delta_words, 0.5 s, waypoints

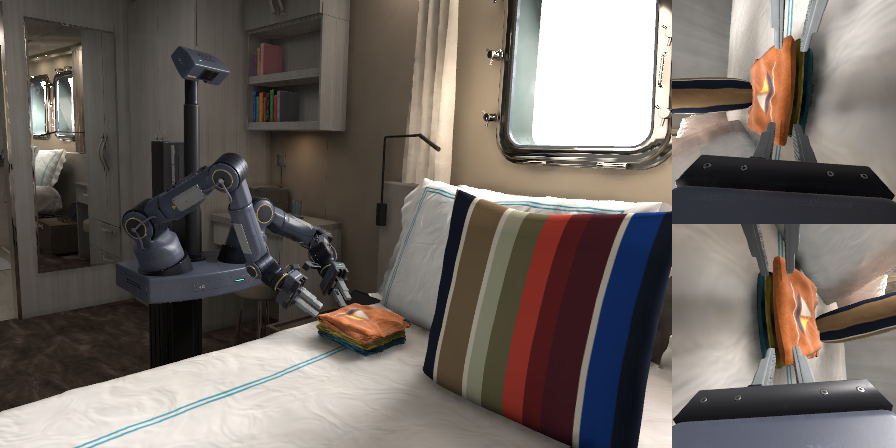R -43 479 1436, 80 50 -33, 38 -85 -35, 24. L 44 479 1529, 39 49 -78, -38 85 35, 24. Base. Camera 548, 1 15 99, 100 -3 0

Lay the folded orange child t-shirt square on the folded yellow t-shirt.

R left 3 up 2 away 4 tipaway 0 L left 4 up 2 away 3 tipaway 0 B500500500
